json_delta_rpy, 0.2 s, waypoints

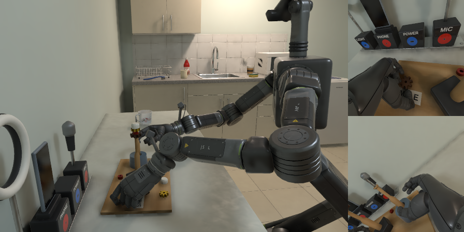R 556 250 94, 16 96 -21, 99 -16 0, 42, tips 15 18 124, 24 75 125, 6 75 125, -10 40 67, -22 39 60. L 486 514 8, 32 -20 -93, -56 -83 -2, 29, tips 16 -16 107, 16 -77 107, 6 -44 74, -10 -40 66, -21 -39 60. Base. Camera 146 1078 453, 32 -91 -27, -95 -33 -1

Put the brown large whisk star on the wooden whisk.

{"right": {"position": {"x": -0.1, "y": -0.2, "z": 0.0}, "thumb": {"thumb_x": 0.1, "thumb_y": -0.3, "thumb_z": 0.1}, "index": {"index_x": 0.1, "index_y": -0.6, "index_z": 0.1}, "middle": {"middle_x": 0.0, "middle_y": 0.2, "middle_z": 0.0}, "ring": {"ring_x": 0.0, "ring_y": -0.4, "ring_z": -0.2}, "little": {"little_x": 0.2, "little_y": 0.0, "little_z": 0.1}}, "left": {"position": {"x": 0.0, "y": -0.2, "z": -0.2}, "grip": 0.26, "thumb": {"thumb_x": 0.5, "thumb_y": -4.0, "thumb_z": 0.0}, "index": {"index_x": 0.5, "index_y": 4.0, "index_z": 1.0}, "middle": {"middle_x": 0.0, "middle_y": 0.0, "middle_z": 0.4}, "ring": {"ring_x": 0.0, "ring_y": 0.0, "ring_z": 0.3}, "little": {"little_x": 0.0, "little_y": 0.0, "little_z": -0.7}}}
